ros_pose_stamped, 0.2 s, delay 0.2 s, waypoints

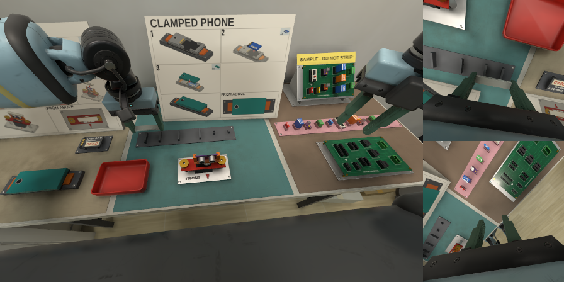R 380 -323 179, 0 0 -100, -63 -78 0, 38. L 511 157 64, 0 0 -100, 1 100 0, 72. Base. Camera 212 -7 407, 56 -6 -83, -10 -99 0
right_pose: {position: {x: 0.3799, y: -0.3232, z: 0.1786}, orientation: {x: -0.943, y: 0.334, z: 0.000, w: 0.001}}
right_gripper: {position: 0.0383}
left_pose: {position: {x: 0.5114, y: 0.1573, z: 0.0641}, orientation: {x: -0.004, y: -1.000, z: -0.002, w: 0.000}}
left_gripper: {position: 0.0717}
base: {forward: 0.0000, left: 0.0000, turn_left: 0.000}

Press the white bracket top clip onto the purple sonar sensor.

right_pose: {position: {x: 0.3795, y: -0.3229, z: 0.1789}, orientation: {x: -0.942, y: 0.334, z: 0.000, w: -0.003}}
left_pose: {position: {x: 0.4722, y: 0.1030, z: 0.1182}, orientation: {x: 0.000, y: -1.000, z: 0.002, w: 0.002}}
left_gripper: {position: 0.0617}
base: {forward: 0.0000, left: -0.0005, turn_left: 0.000}
